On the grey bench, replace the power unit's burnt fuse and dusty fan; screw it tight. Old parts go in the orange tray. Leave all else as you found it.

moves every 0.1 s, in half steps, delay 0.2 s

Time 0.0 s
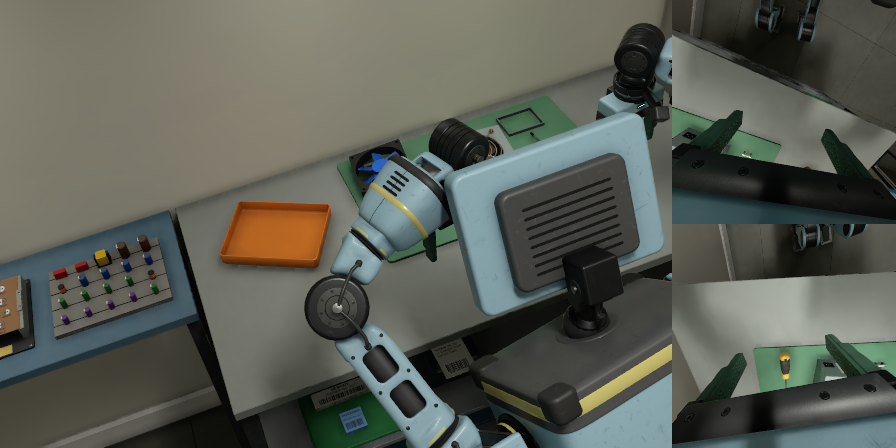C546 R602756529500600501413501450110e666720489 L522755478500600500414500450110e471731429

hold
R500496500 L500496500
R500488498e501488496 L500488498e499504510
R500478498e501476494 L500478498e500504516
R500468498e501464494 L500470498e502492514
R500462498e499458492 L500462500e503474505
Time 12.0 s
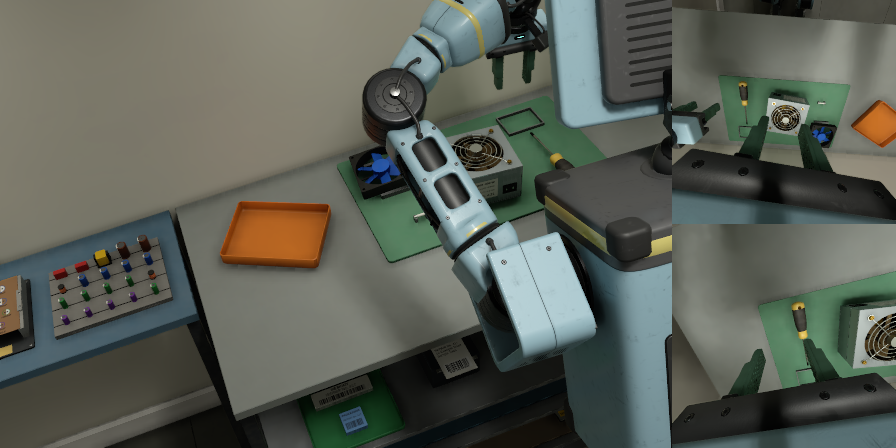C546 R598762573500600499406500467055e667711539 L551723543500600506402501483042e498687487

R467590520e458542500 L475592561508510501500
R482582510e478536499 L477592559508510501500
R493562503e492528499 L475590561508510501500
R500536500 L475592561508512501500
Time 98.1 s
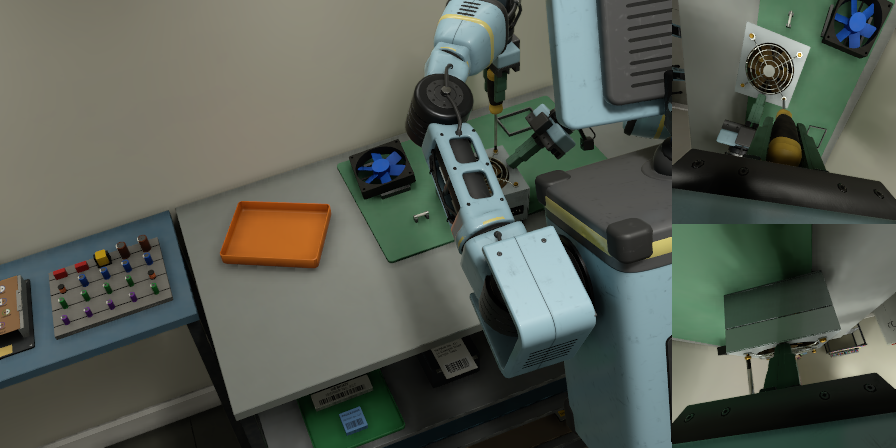C546 R556784558422559481523501403000e665759531 L548747569500600500464500593031e516700500

L500502502
L500496502500506500500
L499496504500546500500
L497496506500588500500
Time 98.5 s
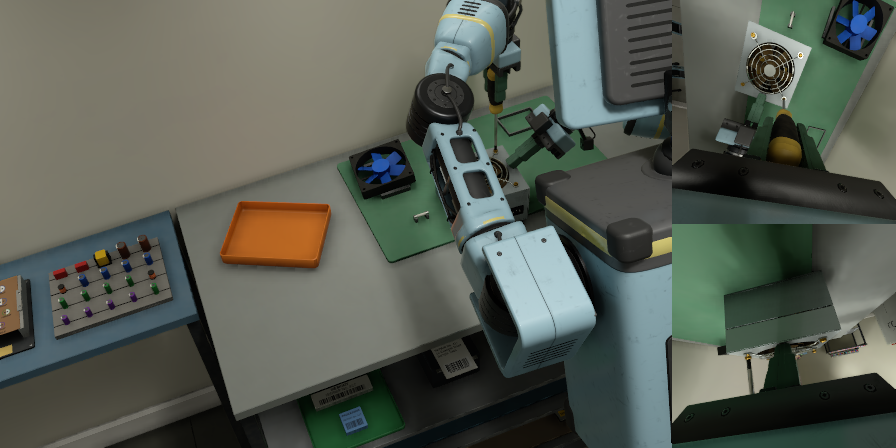C546 R556784558421559481523501403000e665759531 L548747569500600500463500593031e517700500

L497500506502608500500
L499500506502612500500
L501502506500612500500
L501502506500612500500
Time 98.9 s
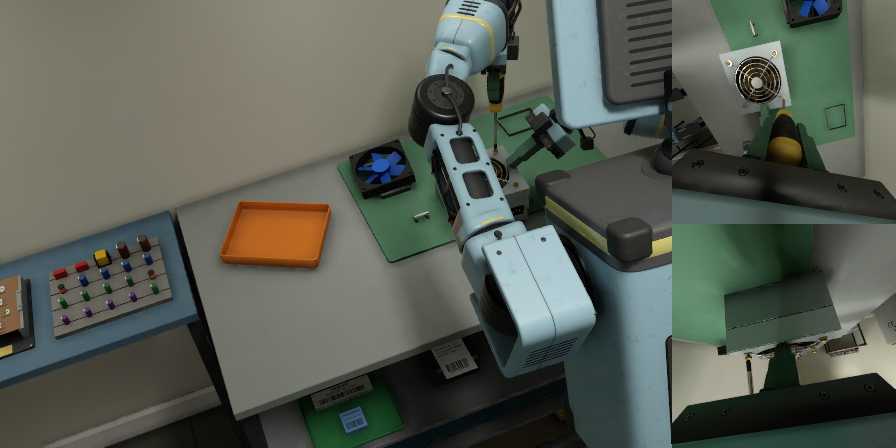C546 R556784558422559481523501403000e665759531 L548747570500600500527500596031e517700500

L501500504502614500500
L503500505502614500500
L503500505500618500500
L504502503500618500500
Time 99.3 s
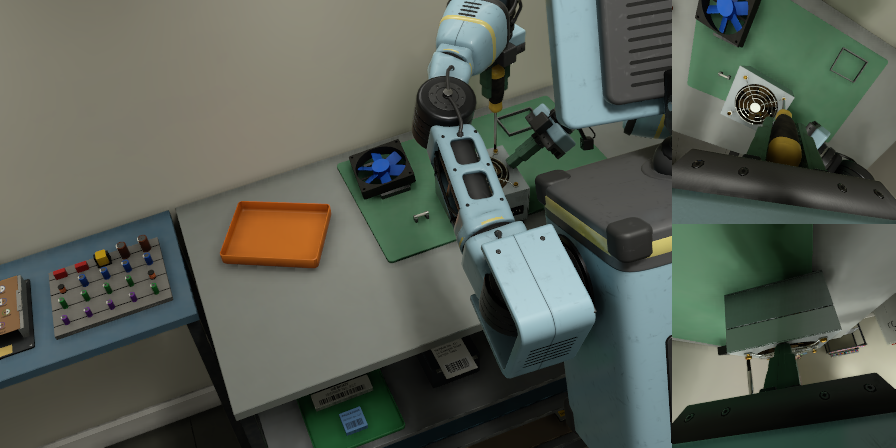C546 R556784558422559481523501403000e665759531 L548747571500600500590500543031e518702501

L504502503502616500500
L504500501500618500500
L504500501500618500500
L504500501502618500500
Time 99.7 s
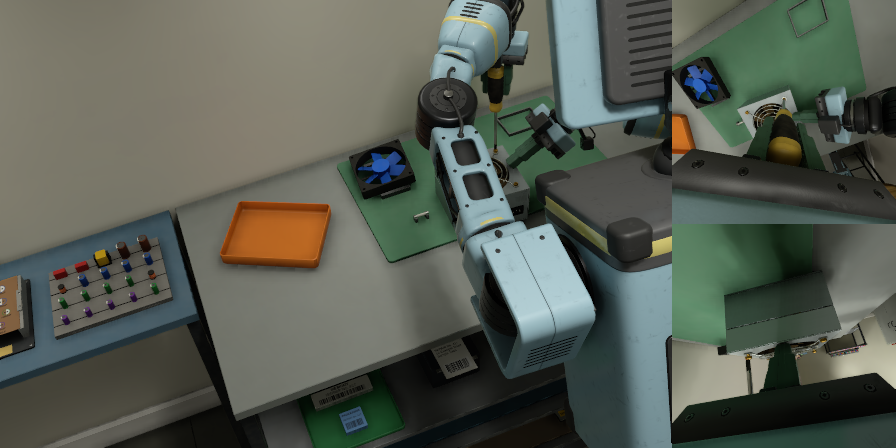C546 R556784558422559481523501403000e665759531 L549747571500600500591500458031e519703501

L502500498502616500500
L500500498500616500500
L501502496500618500500
L501502496500618500500
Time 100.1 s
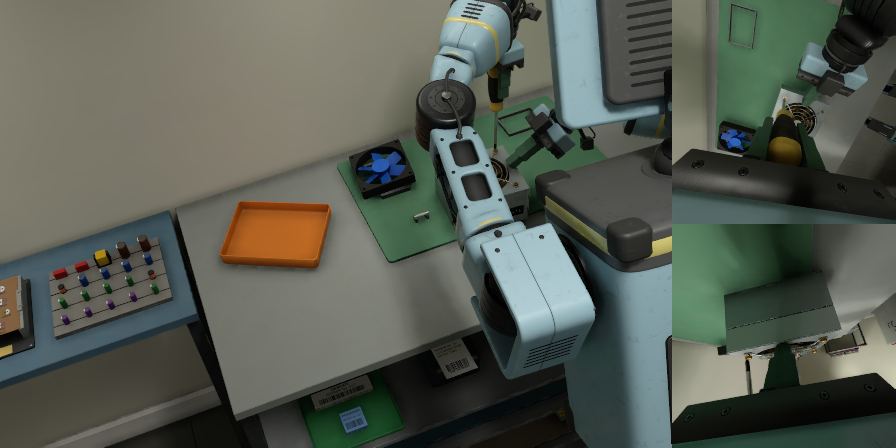C546 R556784558422559481523501403000e665759531 L550747571500600501525501403031e519704501

L498500498500618500500
L498500498500618500500e494496497
L498500498500618500500
L496500497500616500500
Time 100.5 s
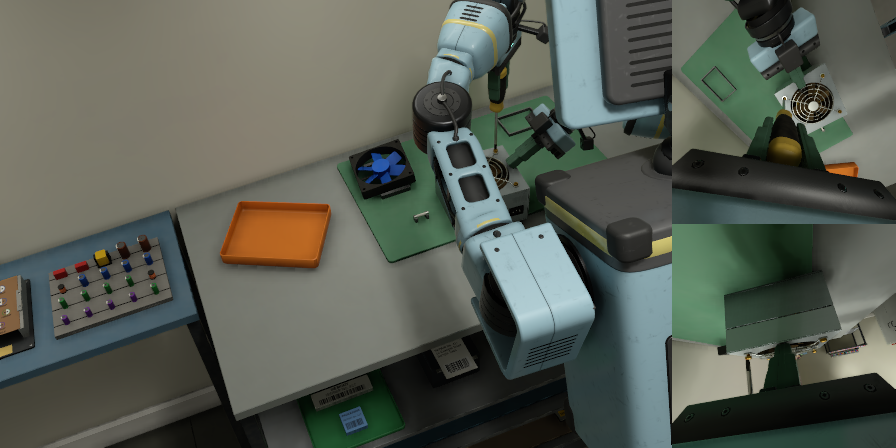C546 R556784558422559481523501403000e665759531 L550747570500600500440500420031e518705501

L496504499500582500500
L498510502
L502508502500472500500
L503508505500420500500
